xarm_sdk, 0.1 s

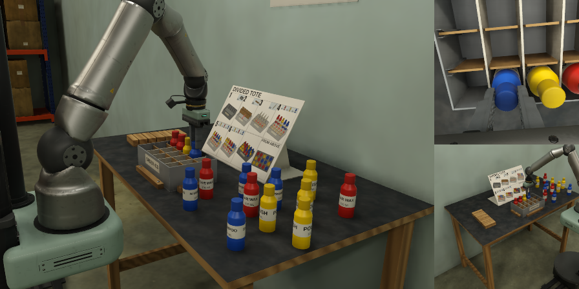R 487 233 116, 0 0 -100, 0 100 0, 26. Base. Camera -97 -867 482, 50 82 -28, 86 -52 1
arm.set_servo_cartesian([486.6, 232.7, 116.2, -179.9, -0.1, -179.7])
arm.set_gripper_position(198)
base.move(0.0, 0.0, 0.0)

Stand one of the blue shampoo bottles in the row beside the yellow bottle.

arm.set_servo_cartesian([486.7, 232.7, 116.8, -180.0, 0.0, -179.8])
arm.set_gripper_position(0)
base.move(0.0, 0.1, 0.0)
